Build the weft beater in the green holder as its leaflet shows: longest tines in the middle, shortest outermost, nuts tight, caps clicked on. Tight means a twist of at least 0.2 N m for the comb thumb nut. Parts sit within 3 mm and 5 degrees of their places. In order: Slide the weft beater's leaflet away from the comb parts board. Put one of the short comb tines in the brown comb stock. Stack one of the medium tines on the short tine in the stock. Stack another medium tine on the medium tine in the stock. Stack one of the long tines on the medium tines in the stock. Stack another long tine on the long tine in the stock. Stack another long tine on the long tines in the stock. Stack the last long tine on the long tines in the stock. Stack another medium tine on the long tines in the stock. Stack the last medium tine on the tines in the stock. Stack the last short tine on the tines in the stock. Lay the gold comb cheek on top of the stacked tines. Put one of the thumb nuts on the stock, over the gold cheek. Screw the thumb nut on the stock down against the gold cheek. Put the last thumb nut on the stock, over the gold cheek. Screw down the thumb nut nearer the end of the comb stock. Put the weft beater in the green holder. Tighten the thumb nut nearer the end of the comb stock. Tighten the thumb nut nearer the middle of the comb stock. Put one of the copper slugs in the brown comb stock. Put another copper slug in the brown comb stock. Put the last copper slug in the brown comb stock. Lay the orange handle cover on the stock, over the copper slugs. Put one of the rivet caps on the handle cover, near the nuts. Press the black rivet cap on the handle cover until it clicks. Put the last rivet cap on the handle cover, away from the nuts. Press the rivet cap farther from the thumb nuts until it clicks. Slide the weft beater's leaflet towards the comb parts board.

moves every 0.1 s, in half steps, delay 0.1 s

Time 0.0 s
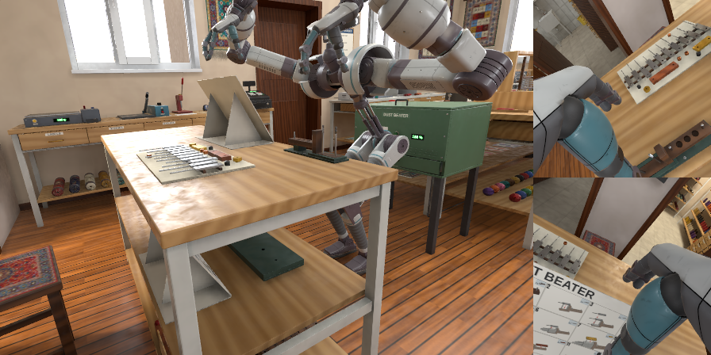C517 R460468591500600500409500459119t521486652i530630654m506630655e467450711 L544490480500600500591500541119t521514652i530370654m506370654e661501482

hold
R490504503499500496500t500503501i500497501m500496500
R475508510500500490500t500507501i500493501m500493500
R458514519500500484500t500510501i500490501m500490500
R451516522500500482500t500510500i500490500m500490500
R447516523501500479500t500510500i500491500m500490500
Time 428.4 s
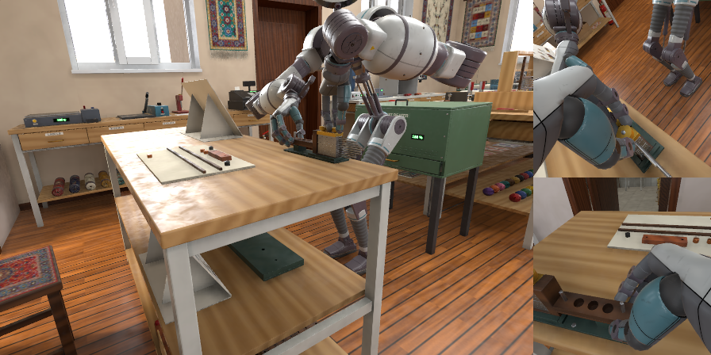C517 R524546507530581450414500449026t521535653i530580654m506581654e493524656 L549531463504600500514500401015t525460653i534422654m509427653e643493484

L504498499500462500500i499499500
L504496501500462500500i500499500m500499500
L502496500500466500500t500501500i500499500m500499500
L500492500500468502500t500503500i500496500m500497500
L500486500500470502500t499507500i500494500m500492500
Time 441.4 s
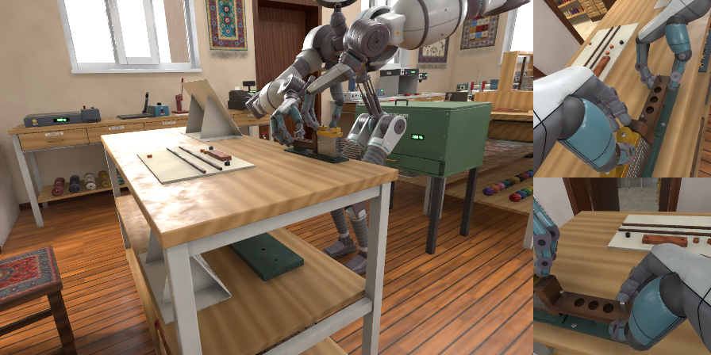C517 R524546507530581450414500449026t521535653i528581654m506581654e493524656 L542529475502600504598498482028t522467653i534418655m509418654e672442487

L498500502498450502500
L498502502500452502500e504468507
L500502502500450502500
L500502502498448500500
L500500502498448500500
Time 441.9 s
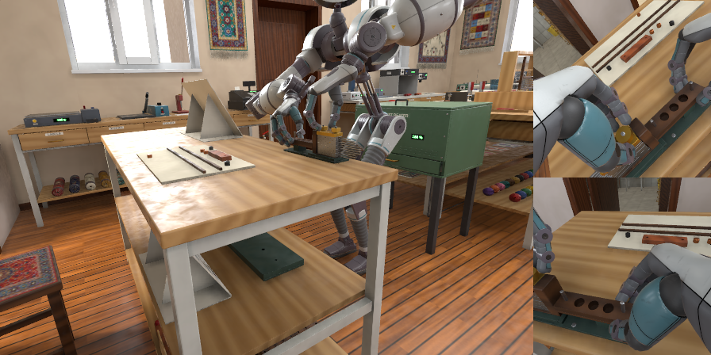C517 R524546507530581450414500449026t521535653i528581654m506581654e493524656 L543530475500600504596499527028t522467653i534418655m509418654e673432489

Rt504532488 L498500502498448500500
L498502502498446500500
L498504500498440500500
L500502500500446500500
L500502500500468498500
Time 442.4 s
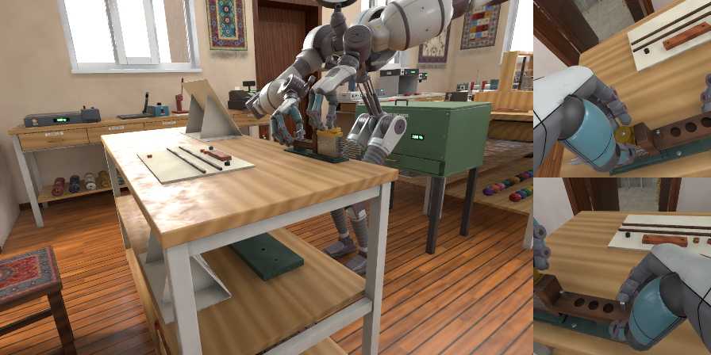C517 R524546507530581450414500449026t521535653i528581654m506581654e493524656 L543530475498600503576500565028t522467653i534418655m509418654e673438488

hold
hold
hold
hold
Lt499498500i500503500m500501500
L500500502500502500500t499495500i500506500m500505500
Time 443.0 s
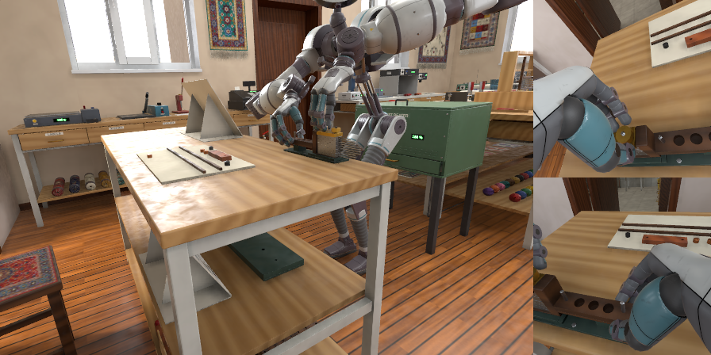C517 R524546507530581450414500449026t521535653i528581654m506581654e493524656 L543530475498600502562500579028t522467653i534418655m509418654e671442486

Lt500495500i500507500
L500502500500502500500t500495500i500502499m500505500
L500502500500502500500t500498499i499504498m500501499
L500500500500506500500t501488497i499508498m499504498
L500500500500514500500t502480493i498512496m499508496
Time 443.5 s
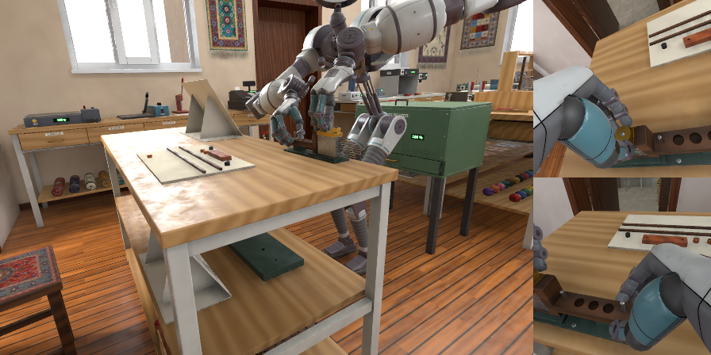C517 R524546507530581450414500449026t521535653i528581654m506581654e493524656 L542530475498600502563500578019t521462653i534422655m509423654e671442487

L500500500500524500500t502480493i498512496m499509496
L502500498500534500500m500508497
L500498498500542502500t502479493i498513496m500508497
L500498500502546502500t501475491i498515495m500510496
L500498500502546502500t499472489i497517495m500510496
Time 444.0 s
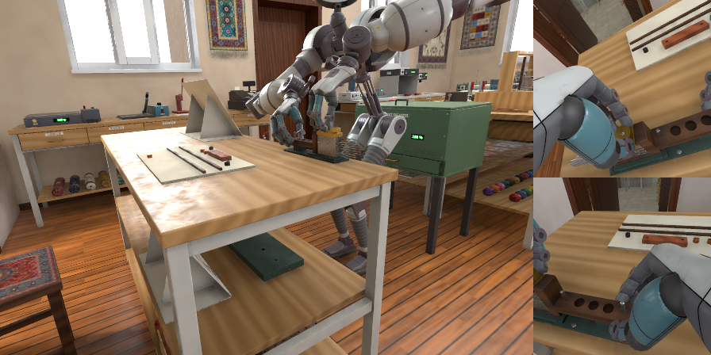C517 R524546507530581450414500449026t521535653i528581654m506581654e493524656 L543531475499600502579500561015t524459652i534423654m508425653e673436488

L498498500500540502500i497517494e501486504
L498498502500532500500t495475490m500507497
L498500502500518500500t493477491i498518494m500506497
Lt491478492i499516495m500504498
L499500504502504500500t489480493
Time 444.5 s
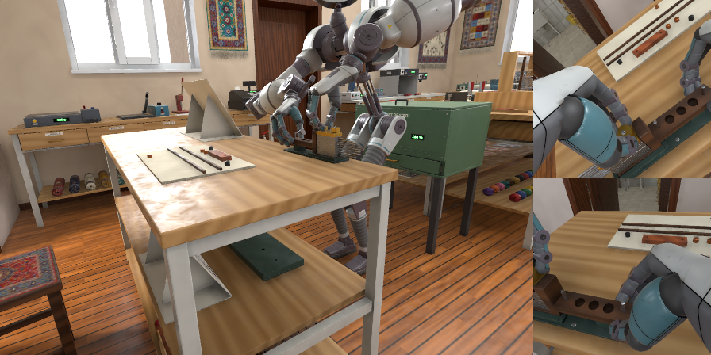C517 R525546507530581450414500449026t521535653i528580654m506581654e493524656 L543531475499600503593500536014t530459652i533421655m508428652e673432489

Lt489481493m501503499
Lt488482494m501502499
Lt494487496i498512496
L499498504500500498500t497495499i499504499m500501500
L499498504500496500500t500500499i500499500m499500500
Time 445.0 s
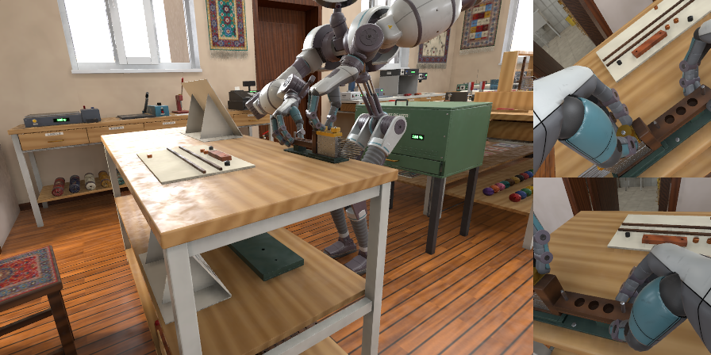C517 R525546507530581450414500449026t521535653i528580654m506581654e493524656 L543531475499600503594500535015t529459653i534421655m508427653e673432489

L499498504500494500500t500501500
L499498504502490500500i500498500m500499500
L499498504502470498500t499501500m501498500
L499496504502448498500t499502500i500497500m501497499
L499496504500428500500t500503500i500496500m500496499
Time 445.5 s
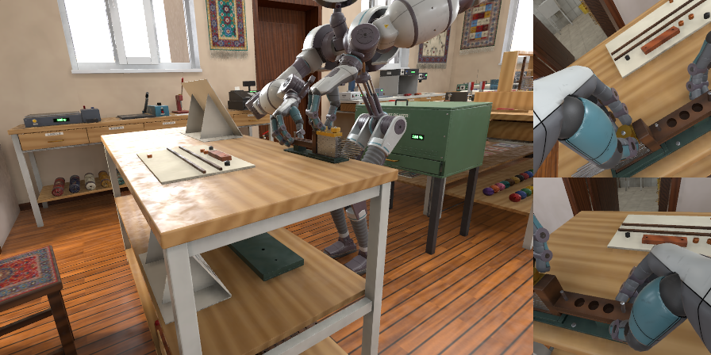C517 R524546507530581450414500449026t521535653i528580654m506581654e493524656 L543530475499600503587499550019t529461653i534419656m508425653e673433489

L498496502498416500500m500497499
L498500502496416501500
L498502500496424499500t498501500
L500504500498446498500t495501500i500501499m501498501
L500502500t494502500i500502499
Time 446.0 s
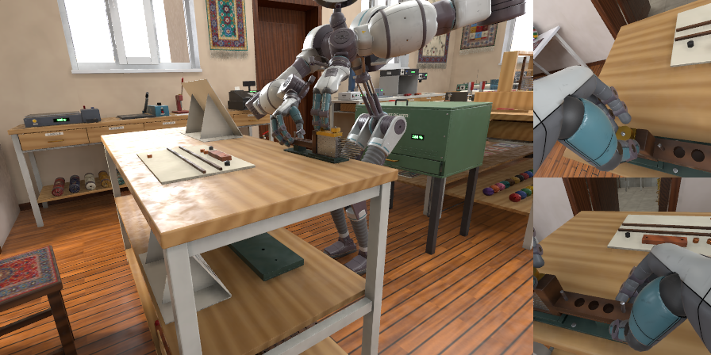C517 R524546507530581450414500449026t521535653i528580654m506581654e493524656 L542530476496600502537500593026t528464653i534415655m508421652e669451485

Lm501498501
Lt497501500i500501500m500498501
Lt498501500m500498501
Lt498498501i500504500m500502501
L500500498t499496501i500505500m500504501
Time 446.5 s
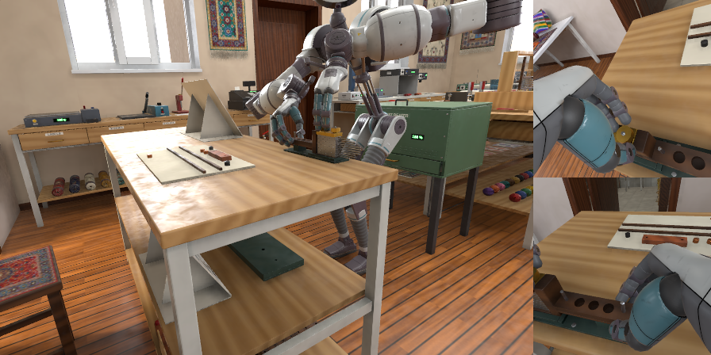C517 R524546507530581450414500449026t521535652i528581654m506581654e493524656 L542530476497600501532500595028t522466653i534417655m509418654e666457484

Rt503533488i501479493m500490496 L500500498i500505500m500505500
L500500498500502498500t500494500i500505500m500505500
Lt501489497i499505499m500504498
L500500500500504500500t502477492i498510496m500509495
L500500500500510500500t503473489i498512495m499511494
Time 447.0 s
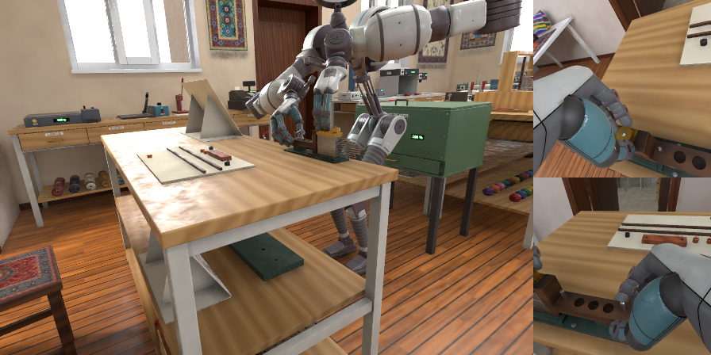C517 R524546507530581450414500449026t521535653i530581655m506581654e493524656 L542530475498600501533500595019t521462654i534423655m509423655e666457484

L500500498500518500500t502477492i498511496m499508496
L500498498500530500500t503475491i498514496m499510496
L500498498500540502500t503474491i498515495m500511496
L500498500500546502500t503470489i498517495m500511496
L500498500502546502500t502474491i498516495m500508497
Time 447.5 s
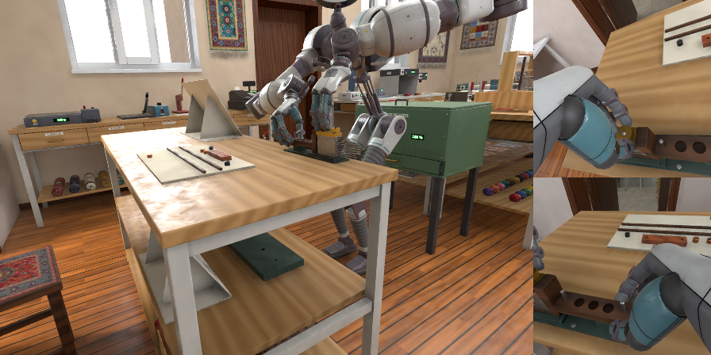C517 R524546507530581450414500449026t521535652i530581655m506581654e493524656 L543530475498600501554500584015t522460653i534422655m508427653e670448485

L500498500502542502500t501473490
L498498498502534502500t500476491
L498498500500522502500t498479493i497514496m500506498
Lt497481494i497513496m500504499
L498498500500504500500t496482494m501503499
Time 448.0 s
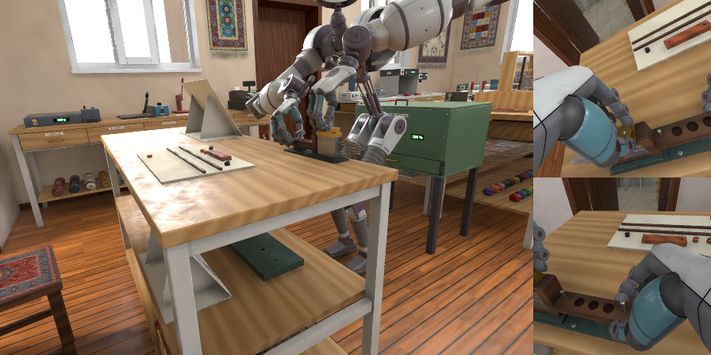C517 R524546507530581450414500449026t521535652i530581655m506581654e493524656 L543530475498600502576500565013t525459653i535422655m508428653e673437488

Lt495484495i497511497m501502499
Lt495486495i498510497m501501499
Lt494487496
L498500500500504500500t494488496m500501500
L498500500500510500500
L500500500502516500500i498509497
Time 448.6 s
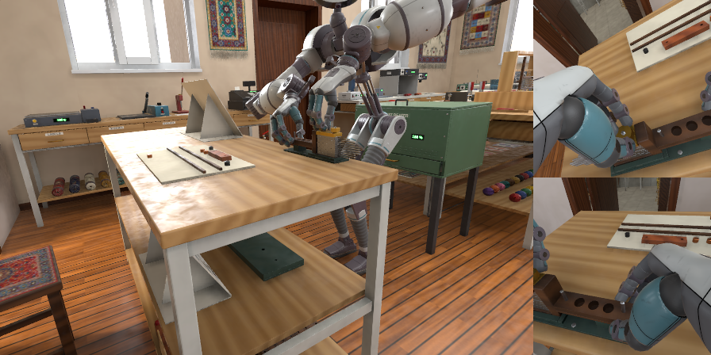C517 R524546507530581450414500449026t521535652i530581655m506581654e493524656 L543530475499600502577500563014t524459653i534422655m508427653e673436488

L500500500502522500500
L500500500500524500500t494487496
L498500500500522500500
L498500500500514502500t494486496i498511497
R500500500500498500500 L498500500502508502500t494486495
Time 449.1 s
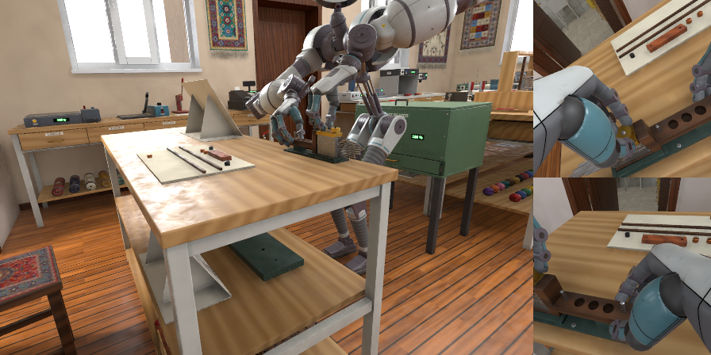C517 R524546507530581450414500449026t521535653i530581655m506581654e493524656 L543530475499600502586500551015t524460653i534422655m508427653e673433489

Lm501500500
Lt501487497m501501500
L498500502500500500500t503488497m501500500
L499500504500504500500
L499500504500512500500t503490497i499509497e500504500
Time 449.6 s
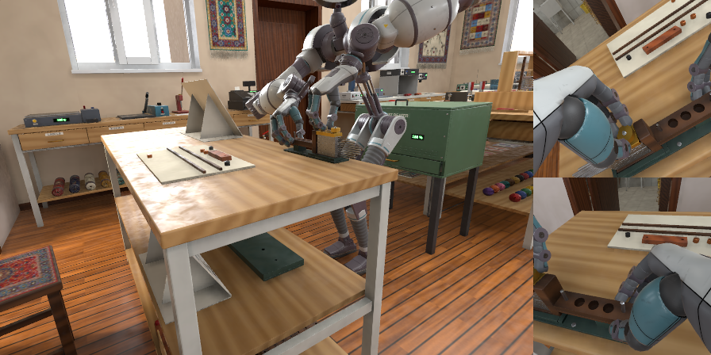C517 R524546507530581450414500449026t521535653i530581655m506581654e493524656 L543530475499600503589500546013t517459653i534422655m509428653e673432489

L499500504500520500500t503491498m500499501
L498500502500526500500t502492498i499509498m500498501
L499500504502526500500t502492498
L499500504502522500500
L499500504502516500500t501492498m501499500
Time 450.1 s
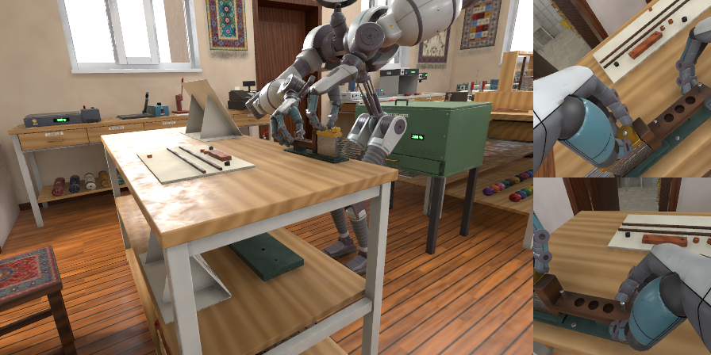C517 R524546507530581450414500449026t521535653i530581655m506581654e493524656 L543530475500600503596500529015t519459653i534421656m508426654e673431489

Lt501493498i499508497
hold
hold
L500500502500500500500t502490498i498509498m500502500
L500500502498498500500t501495499i499504499m500501500
L500500502496494499500t500501500i500499500m500499500
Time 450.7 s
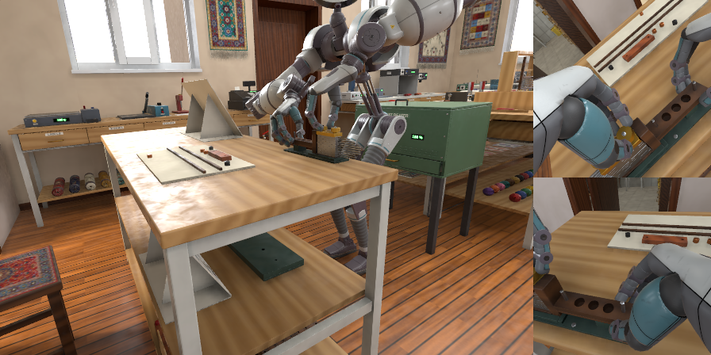C517 R524546507530581450414500449026t521535653i530581655m506581654e493524656 L542530475500600503597500525016t519460653i534422655m509425654e673431489

L500500502498492498500
L500500502500490498500t500501500i500499500m500499500
L500500502500478500500m500499500
L500500502500462500500t500502500i500498500m500498500
L501500504500448500500t501506500i500495500m500494500
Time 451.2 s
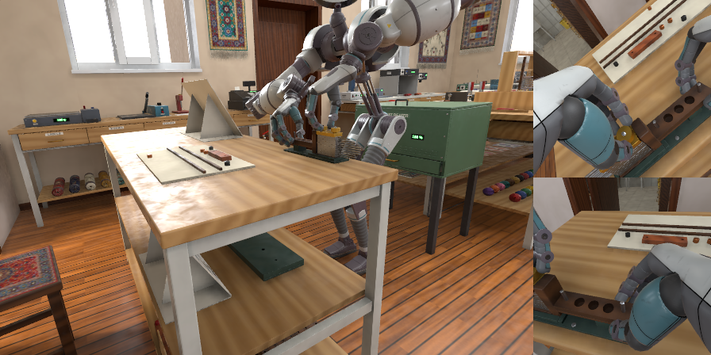C517 R524546507530581450414500449026t521535653i530581655m506581654e493524656 L542530475500600502594499534020t519462653i534420655m509423655e673431489

L500502502500440498500t502505500i500497500m500493500
L500502500498444498500t502503500m500496500
L500502500498456500500t501500500m500499500
L500502500498472500500m500501500
L500502500498484500500
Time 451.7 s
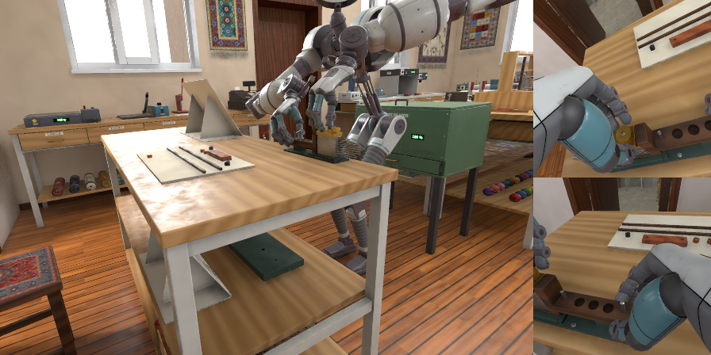C517 R524546507530581450414500449026t521535653i530581655m506581654e493524656 L542530475499600502570499572030t521467653i534417655m509416655e672440487

L500502500500492498500i499501500
hold
hold
L498504500495502495500t501498500i500504500m500503500
L498504500490502490500t501495500i500507500m500506500
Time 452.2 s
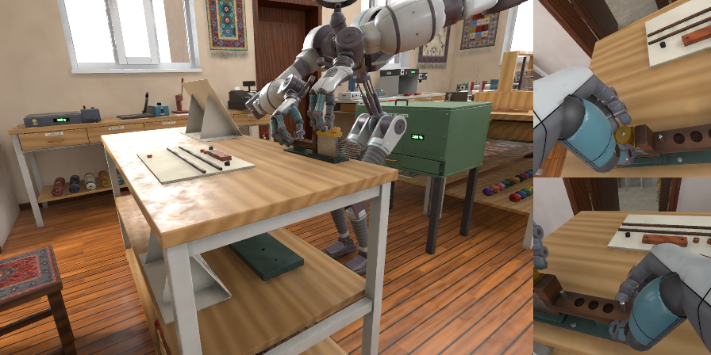C517 R524546507530581450414500449026t521535653i530581655m506581654e493524656 L542530475499600501564499577029t521467653i533418655m509417655e671443486

Lt500495500i500507500
L500500500497500496500t500495500i500502499m500505500
Lt500495499i500505498m500502499
Lt501484495i499511497m499506497
L500500500500502500500t502481493i498513496m499508496
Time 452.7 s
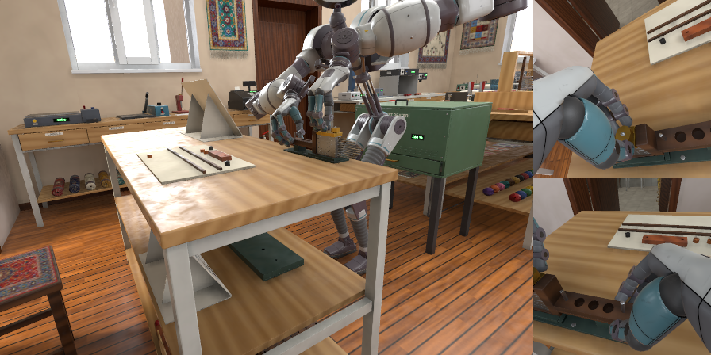C517 R524546507530581450414500449026t521535653i530581655m506581654e493524656 L542531475504600497564500576019t521462654i534422655m509424654e669448485

L500500500t502483494m499506497
L500500500500502500500t502483495i497512496m500506498
L502498500500504500500t502482495m500506498
L502498500500508500500t502481494i498513496m500507498
L502500500500512500500
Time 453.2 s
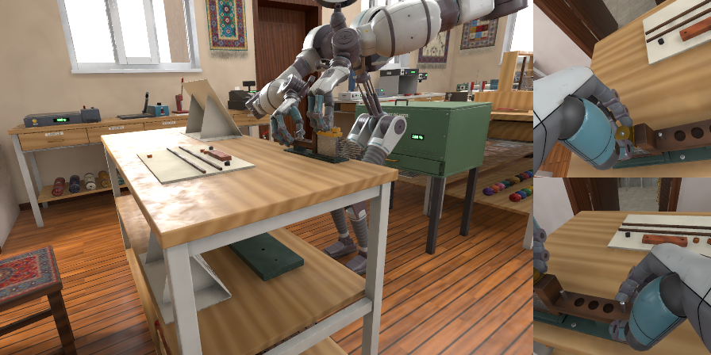C517 R524546507530581450414500449026t521535653i530581655m506581654e493524656 L542531475504600496566500576015t521461653i534424655m509426653e670447485

L500500500500520500500t502480494
L500500500500526500500i497513496
L500500500500528500500
L500500500500528500500t499482494m500505498
L500500500502526500500t498483495i497513496m500504498
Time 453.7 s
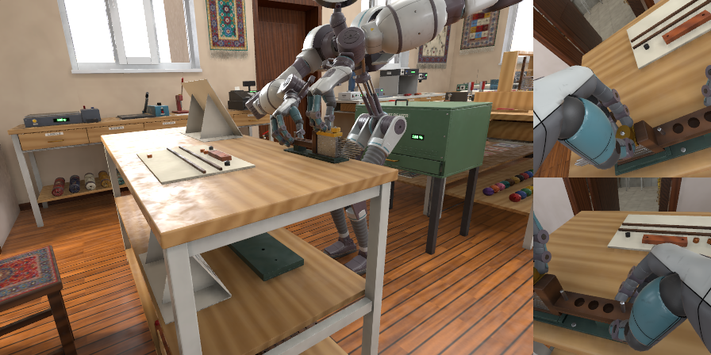C517 R524546507530581450414500449026t521535653i530581655m506581654e493524656 L542531475504600495578500562014t524460653i534424655m509427653e671441487

L500500500502520500500t497484495i498512496m500503499
Lt496485496i498511497m500502499
L500500500500504500500t495486495
Lt494486496
Lt494487496m501501499
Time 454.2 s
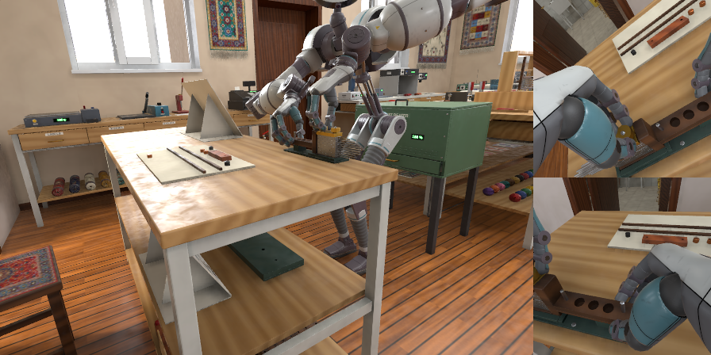C517 R524546507530581450414500449026t521535653i530581655m506581654e493524656 L543531475503600495586500551015t526460653i534423655m508427653e672437488

Rt502524492i500484495m501492497 L500500500500500500500t495491497i499508497
Rt500508498i500494499m500497499 L500500500500490500500t498497499i500503499m500501500
Rt500499500i500501500m500501500 L498500502500478500500t500500499i500499500m499500500
L498500502500474500500t500501500m500499500
Ri500501500m500501500 L500500500500476500500i499499500m500499500
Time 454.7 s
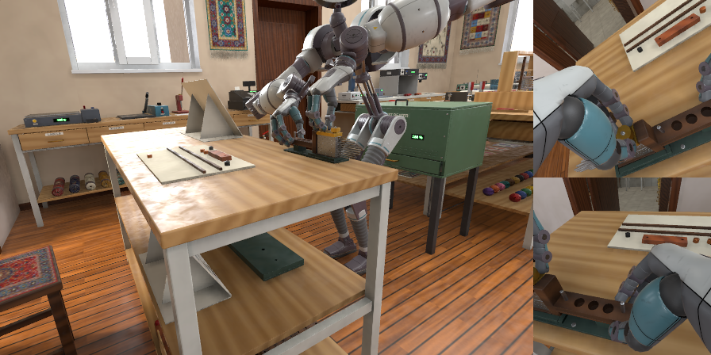C517 R524546507530581450414500449029t521532653i530582655m506582655e493524656 L542531475503600496580500560017t525462653i534422655m508427654e672438487

Rt500500499m500501500 L500496500500482498500i500499500m500499500
R500498500t500498500i500503500m500503500 L500494502500488498500t501502500i500497500m500497500
R496484509t500494500i500507500m500506500 L500484502500496500500t499507500i500492499m500491500
R487468519t500490501i500510500m500509500 L500472500503504504500t497507500m501489500
R480448533t500492501 L502460500503510504500t497504500i500497499m501493500
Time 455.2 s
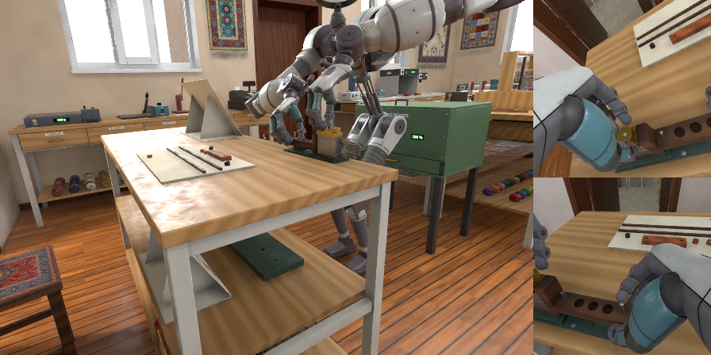C517 R524544508530581450414500449039t521528653i530588655m506588655e493524657 L542529475503600497573500568029t525467653i534416655m508420654e671442486

R474436544 L502454502505510503500t497500500m501498501
R473432556502500502500t500499500 L500462502505508503500m500500501
R470436565505500503500 L500474500503506504500i500501500
R466444576509502504500 L500490498502504502500
R463450589511502506500e465462558
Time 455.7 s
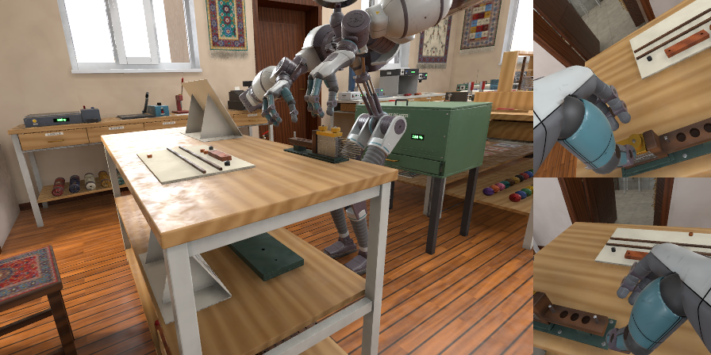C517 R518529520529582451414499449050t521522653i530593655m506593655e484516665 L543520476501600499578500563033t522469653i534415654m509415655e674432489

R461450600513502505500 L500500500
R460448606513502505500
R458446608515504505500
R458450608515504505500
R456454609515502505500
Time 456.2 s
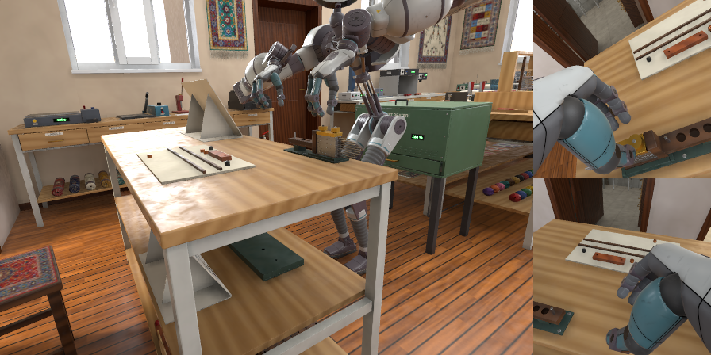C517 R506515548522589459412500452050t521523653i530593655m506593655e475505683 L543519476500600500578500562033t522468653i534415654m509415655e674431489

R454458609515500503500
R451462612515500501500e489460596
R449464612515502501500e494460601
R449470612514502499500
R449472612512500498500
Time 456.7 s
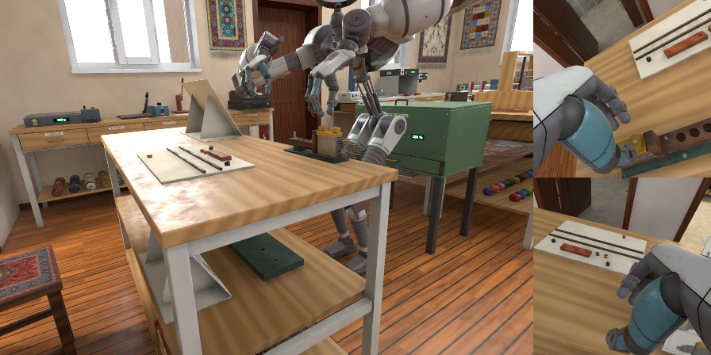C517 R494505577519593469412503453050t521523653i530593655m506593655e471494707 L543519476500600500578500563033t522468653i534415654m509415655e674431489

R447476614511500496500
R445476615511500496500
R445478613513500495500
R445482613511502496500
R445482613511502496500
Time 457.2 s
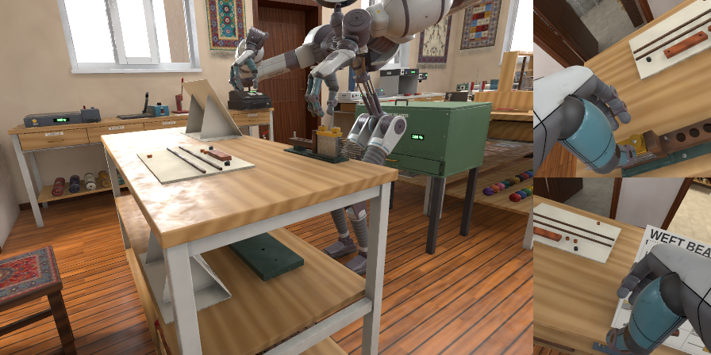C517 R481499606522595478412510454050t521523653i530593655m506593655e475483737 L543519476500600500578500563033t522468653i534415654m509415655e674431489

R445480613511502496500
R447478613511500496500
R447480613511500494500
R447480613511502494500
R445480611511502496500
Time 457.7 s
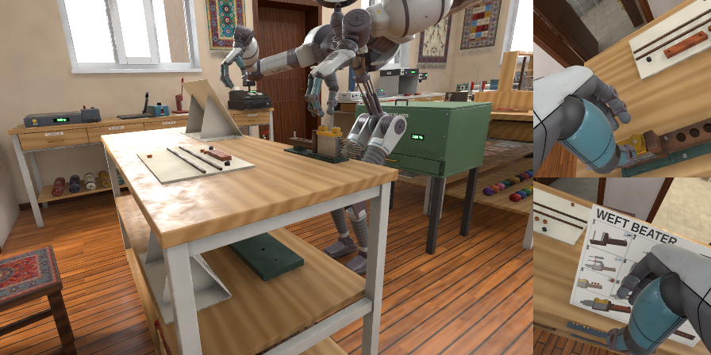C517 R467494636526596486412518456050t521523653i530593655m506593655e488474763 L543519476500600500578500563033t522468653i534415654m509415655e674431489

R448480608511502496500
R449482604511502496500
R457484590509502496500e540470547
R465488572507500496500
R475490550505500497500
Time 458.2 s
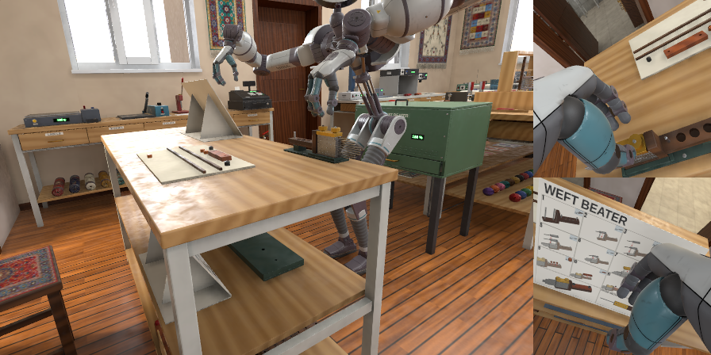C517 R455490660529595493412524460050t521523653i530593655m506593655e500466779 L543520476500600500578500563033t522468653i534415654m509415655e674431489

R484494532
R493498514
R497500505
hold
R500500500
E499498
E485481
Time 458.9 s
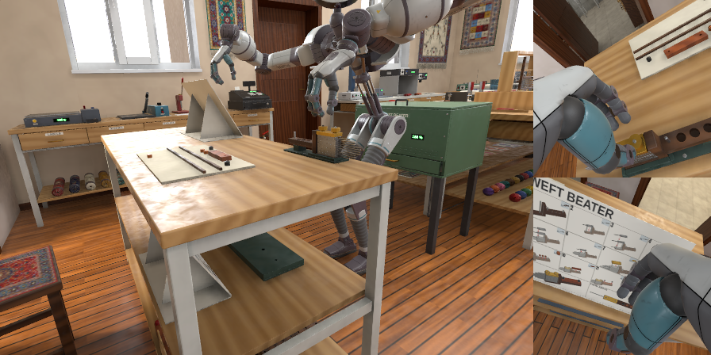C517 R451488668530595496412526460050t521523653i530593655m506593655e503464782 L543520476500600500578500563033t522468653i534415654m509415655e674431489

E460452
E432419
E413395
E409391
E422407
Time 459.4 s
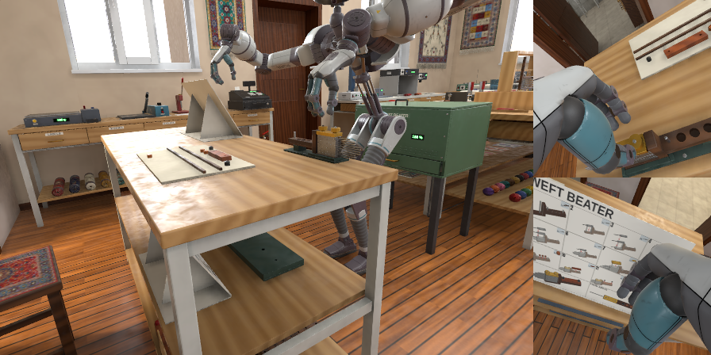C517 R451488668530595496412526460050t521523653i530593655m506593655e503464782 L543520476500600500578500563033t522468653i534415654m509415655e674431489

E449439
hold
hold
hold
hold
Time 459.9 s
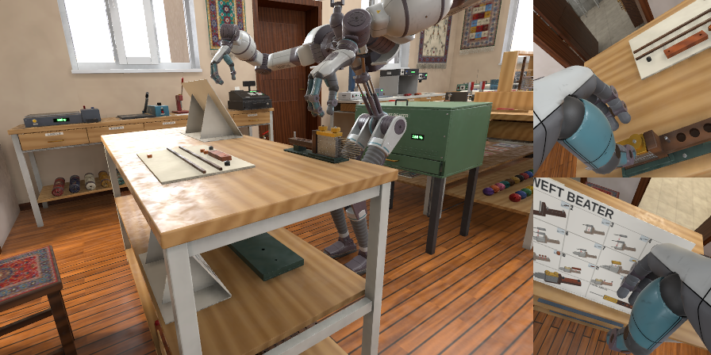C517 R451488668530595496412526460050t521523653i530593655m506593655e503464782 L543520476500600500578500563033t522468653i534415654m509415655e674431489

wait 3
Lt500505501i499494502m500505497
Lt499518502i496479503m498520483
Lt500532501i494470501m498529462
Lt500535499i491466497m500521451
Lt501526497i493478496m501508461
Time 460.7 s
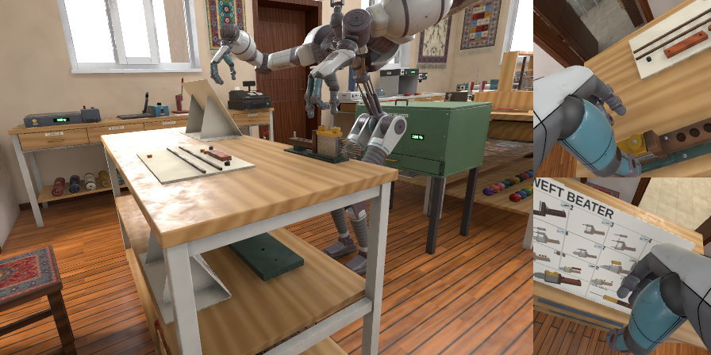C517 R451488668530595496412526460050t521523653i530593655m506593655e503464782 L543520476500600500578500563058t521493655i529388657m507442624e674431489

Lt500514497i494489497m501502482
Lm501501493
Li499497499m500500496
L497500500t500498501i500501500
L481500503t500494501i500505501m500500499
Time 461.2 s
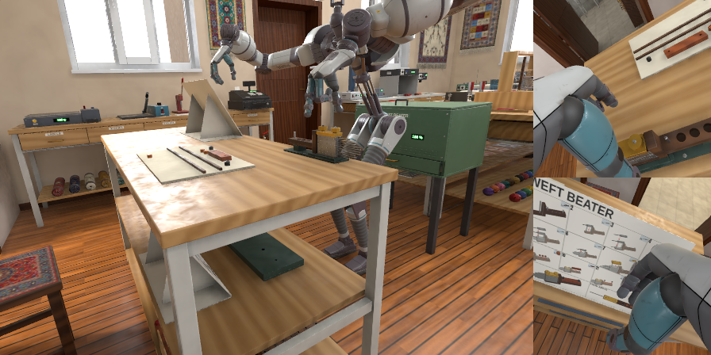C517 R451488668530595496412526460050t521523653i530593655m506593655e503464782 L543520476500600500578500563084t521513652i522371653m508446594e674431489

L460502505500502500500t500490501i499508501
L440504506t500489501i499509501
L430504506500502500500t500490500i500509500
L424504506t500494500i500510500e440662477
L417502509498502501500i500510500
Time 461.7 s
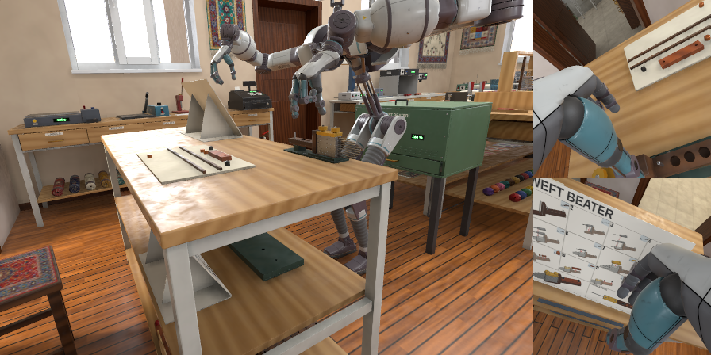C517 R451488668530595496412526460050t521523653i530593655m506593655e503464783 L530520477500600501579499562062t521498656i521385654m508446593e667452484

L411500511498504501500t500499498i500510498
L408502511t500495500i501510493
L394502513497504500500t500491500i502510487
L376504517t500491498i502509484
L363506517497504500500t501490492i502508489e348578517
